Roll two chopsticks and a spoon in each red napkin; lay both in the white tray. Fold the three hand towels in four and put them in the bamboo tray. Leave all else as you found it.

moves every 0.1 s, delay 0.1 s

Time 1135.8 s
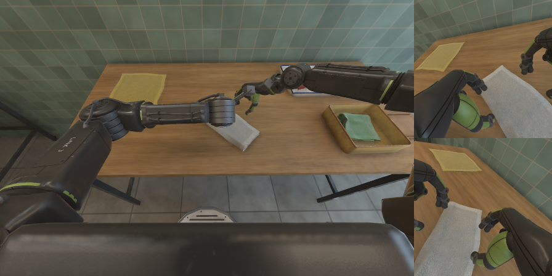C557 R541616361474595485444497583050t515514624i524579625m506580625r490540566l479539560e613545293 L514614346523595519556502417050t515486624i524421625m506421625r490460566l478461559e439575311 E500557

R488513499499489502500 L509513499502490498500
R488512499499490502500 L509513499502490498500e518507498
R488512498499491502500 L509512499503491499500
R490512498499491502500 L508512500503492499500
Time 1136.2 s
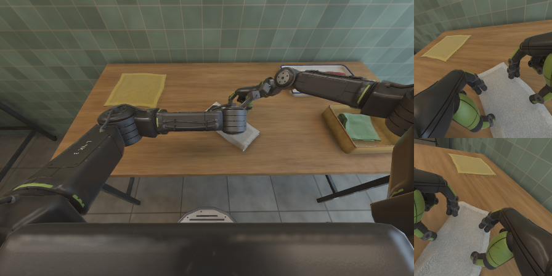C557 R536622361473594480432496573050t515514624i524579625m506580625r490540566l479539560e609554297 L518620346522594525568503427050t515486624i524421625m506421625r490460566l478461559e448580310 E500557

R491510499499492502500 L507511499502493499500
R494505499 L504506499
L501502499500499500500
R499499499
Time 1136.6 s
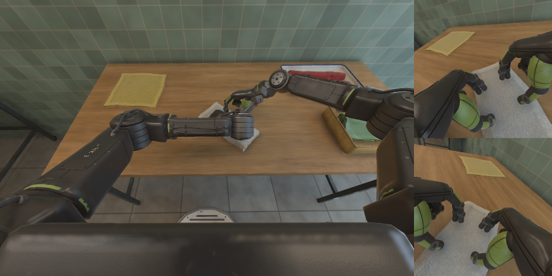C557 R533626361473593476426496567050t515514624i524579625m506580625r490540566l479539560e605560299 L521624347521593529574505433050t515486624i524421625m506421625r490460566l478461559e454583308 E500557

L499498499
hold
hold
L499499500
hold
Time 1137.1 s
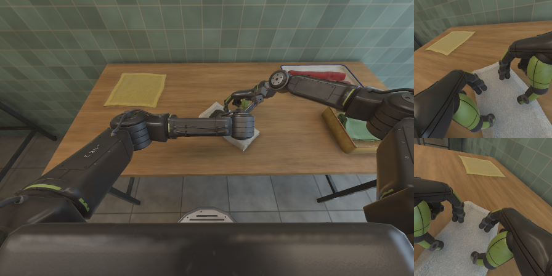C557 R533626361473593476426496567050t515514624i524579625m506580625r490540566l479539560e605560299 L521624347521593529574505433050t515486624i524421625m506421625r490460566l478461559e454583309 E500557

hold
L499498499
hold
hold
R499501499 L499502499
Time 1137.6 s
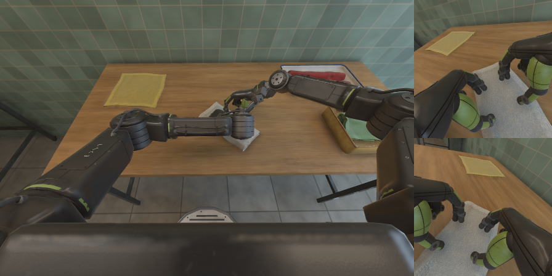C557 R533626361473593476426496567050t515514624i524579625m506580625r490540566l479539560e605560299 L521624347521593529574505433050t515486624i524421625m506421625r490460566l478461559e454583309 E500557

R499504499500499500500 L499505499
R499506499 L499506499
R499506499 L499506499
R499506498 L499506499
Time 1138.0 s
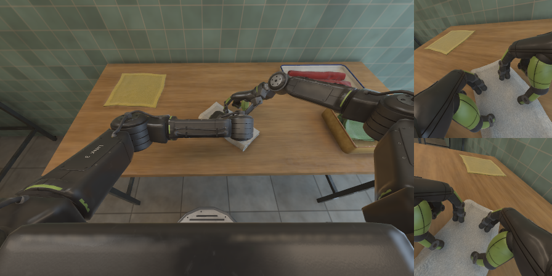C557 R533628361473593476426496567050t515514624i524579625m506580625r490540566l479539560e605561299 L521626347521593529574505433050t515486624i524421625m506421625r490460566l478461559e454584308 E500557

R499506498 L499505498
R499505499 L499505498500499499500
R499504499 L499505499
R499503499 L499503499500500500500
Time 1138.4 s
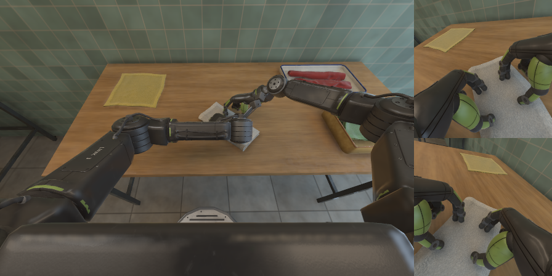C557 R533631361473593476426496567050t515514624i524579625m506580625r490540566l479539560e604563299 L521629347521593530575504434050t515486624i524421625m506421625r490460566l478461559e454585307 E500557

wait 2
Lt500500501
Rt499500500 Lt499500501m499500501
L499501499
R499501499
R499502498 L499502500
R499502498
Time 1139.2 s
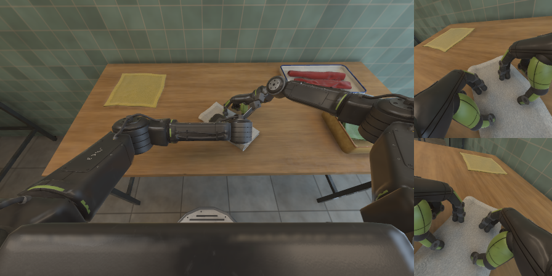C557 R533632361473593476426496567050t515514624i524579625m507579625r490540566l479539560e604564300 L521630347521593530574504433050t515486625i524421625m506421625r490460566l478461559e454586307 E500557

R499502498m499500501 Lm500499500
hold
R498503498t499501501 Lt500500499
Rm500501501 Lm500499501
hold
Rt500502500
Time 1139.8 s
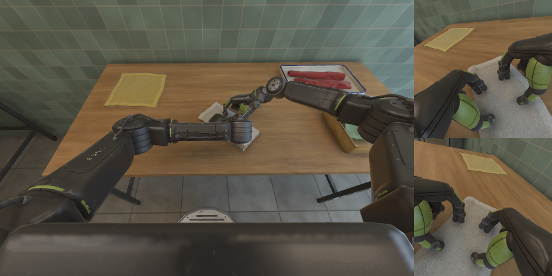C557 R533632361473593476426495567050t515514625i524579625m506578625r490540566l479539560e604564300 L521630347521593530574505433050t515486624i524421625m506421625r490460566l478461559e454586308 E500557

R499503498m500502501
Rt500502499
Rt500506499i500495500m500496500 Lt500495500i500505500m500504500
Rm500495500 Lm500505500
Ri500495500 Li500505500
Rt500504500i500495500m500495500 L500502499t500496500i500505500m500505500
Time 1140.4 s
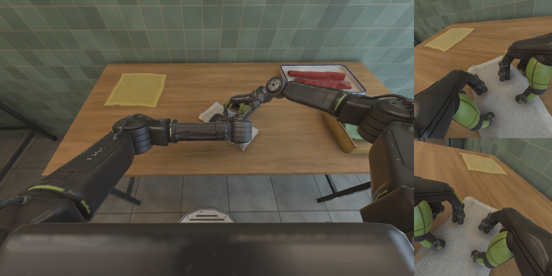C557 R533632361473593477426495567043t516518624i524575626m507576625r490540566l479539560e604564300 L521630348521593530574505433044t515483624i524425625m507423625r490460566l478461559e454586307 E500557

Rt499504500i500495500m500495500 Li500505500m500505500
Ri500494500m500495500 Lt500496500i500504500m500505500
Rt499504500i500494500m500495500 Li500504500m500505500
Rt500504500i500494500m499495500 Lt499496500i500504500m499505500
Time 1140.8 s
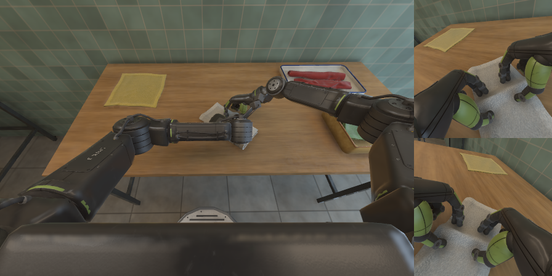C557 R533632361473593476426495567034t515521624i524567626m507571625r490540566l479539560e604564300 L521630348521593530574505433035t516479624i524431625m507428625r490460566l478461559e454586307 E500557

Rt500505500i500494500 L499502499i500505500
R500503498t499505500i500494500m499496501 Lt499496500i500505500m499504500
Rt499505500i500494500m500496501 Lt500496500i500505500m500504500
Rt499505500i500494500m500495500 Lt500496500i500505500
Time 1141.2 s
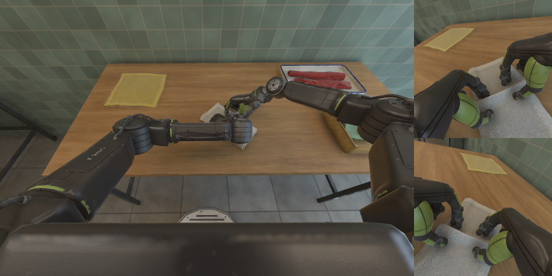C557 R533632361473593477426495567025t516525625i524561626m506568625r490540566l479539560e604564300 L521630348521593530574505433027t515476624i524437625m506431625r490460566l478461559e454586307 E500557

R500504497t499506500i500494500m500495500 Lt499496500i500505500m500499501
Rt500506500i500493500m500495500 L499503499t499495500i500505500
Rt500507499i500493499m500495500 Lt499495500i500506500
Rt500508499i499492498m499500500 L499502499t499495500i500506500
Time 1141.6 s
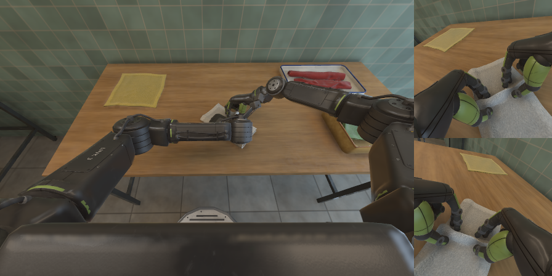C557 R533632361473593477426495567015t515529625i525554626m507564625r490540566l479539560e604564300 L521630348521593530574505433020t516472625i524442626m507432625r490460566l478461559e454586308 E500557

R500503498t500504499i499495499m499499500 Lt499495500i499506500
Rt500511497i498494498m499496499r500500499l500500499 Lt499494500i499507499
Rt501518494i497491496m500492497r500500497l501500497 Lt500493499i499508498
Rt501523492i496489495m500489496 Lt500496499i499506498
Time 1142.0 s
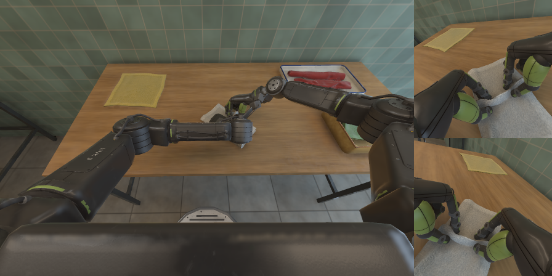C557 R533632361473593476426495567009t516531625i524549625m506561624r490540565l479539559e604564300 L521630348521593530574505433016t515470625i525447627m507432625r490460566l478461559e454586308 E500557

R500503498r500500497l501501497 Lt500488497i498508498m500503500r500500499
R500503498r500500497l501501497 Lt501481494i497511496m499507498r500500497l501500497
Rt502523492m499496499r500500497 Lt502476491i496514494m499509497
Ri498489496r500500497l500500498 Lt503477492r500500497
